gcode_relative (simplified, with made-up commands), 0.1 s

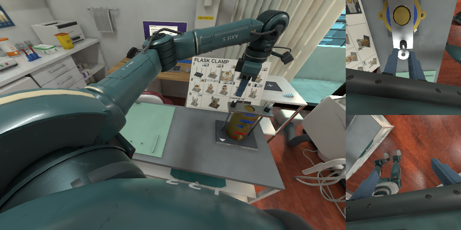R 373 -303 476, 0 0 -100, 0 -100 0, 110. L 562 133 260, -1 0 -100, -97 -24 1, 22. Base. Head 42 45. Camera 90 55 533, 52 47 -71, 67 -74 0

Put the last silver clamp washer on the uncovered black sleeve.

T2 G91 G1 X0.2 Y0.1 Z-2.3 A0.0 B0.0 C0.0 S18.9
